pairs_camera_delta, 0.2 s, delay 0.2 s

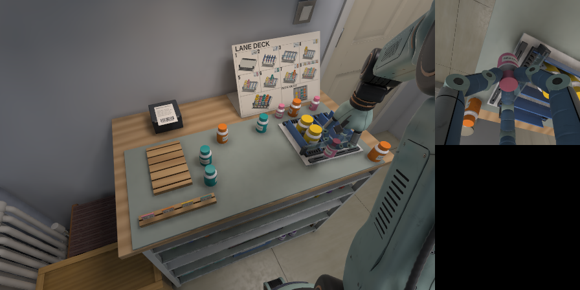R 373 -10 671, 0 65 76, -20 -74 64, 18, tips 0 -15 146, 15 9 146, -16 10 146. Base. Head -19 50. Camera 1518, 0 -65 -76

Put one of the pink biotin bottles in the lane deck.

position x=+9 y=-43 z=+4 rotation rx=+0.0 ry=-21.7 rz=-25.5 grip=-15 thumb thumb_x=+0 thumb_y=+11 thumb_z=-5 index index_x=-13 index_y=-7 index_z=-7 middle middle_x=+15 middle_y=-9 middle_z=-8 | base forward=+0 left=+0 turn_left=+0.0
